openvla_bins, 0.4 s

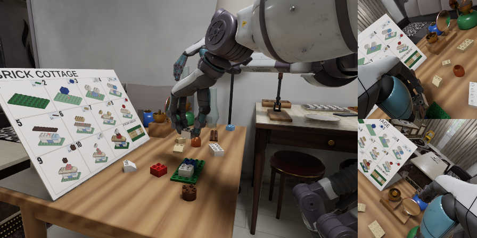R 65 -179 887, -1 97 23, -100 -3 8, 119, tips 21 -14 152, 30 130 154, 6 130 155. L 28 24 576, -2 97 24, 77 17 -61, 25, tips 21 -34 153, 34 -79 154, 9 -79 154. Camera 1024, 1 -97 -23

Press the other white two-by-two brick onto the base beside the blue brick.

128 128 128 128 128 128 255 128 128 128 128 128 128 128 128 128 134 160 130 131 72 115 23 129 128 127 128 128 128 128 128 128
